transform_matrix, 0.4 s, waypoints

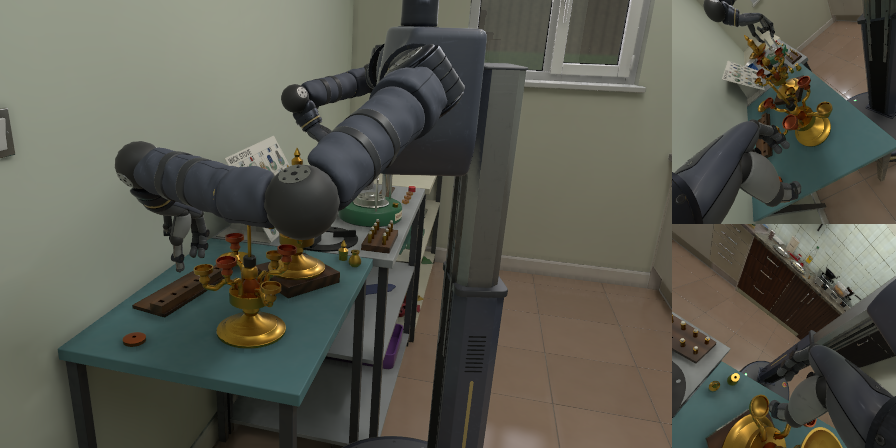R 205 -325 284, 0 -1 -100, -96 29 -1, 37, tips 15 21 125, 24 73 126, 6 73 126, -10 40 66, -22 39 60. L 470 200 253, 0 0 -100, 24 97 0, 50, tips 15 -14 125, 24 -79 125, 6 -80 126, -10 -41 66, -22 -40 60. Base. Camera 222 1152 656, -2 -94 -33, -100 1 3
right matrix: -0.293 -0.956 0.004 0.205 -0.956 0.293 -0.006 -0.325 0.005 -0.005 -1.000 0.284; gripper: 0.037; thumb: 0.015 0.021 0.125; index: 0.024 0.073 0.126; middle: 0.006 0.073 0.126; ring: -0.010 0.040 0.066; little: -0.022 0.039 0.060
left matrix: -0.970 0.244 -0.004 0.470 0.244 0.970 -0.002 0.200 0.004 -0.003 -1.000 0.253; gripper: 0.050; thumb: 0.015 -0.014 0.125; index: 0.024 -0.079 0.125; middle: 0.006 -0.080 0.126; ring: -0.010 -0.041 0.066; little: -0.022 -0.040 0.060
base: 0.000 0.000 0.000

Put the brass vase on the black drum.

right matrix: -0.420 -0.908 0.003 0.154 -0.908 0.420 -0.003 -0.360 0.002 -0.004 -1.000 0.143; index: 0.023 0.072 0.126; ring: -0.010 0.041 0.066; little: -0.021 0.039 0.060
left gripper: 0.051; little: -0.021 -0.040 0.060
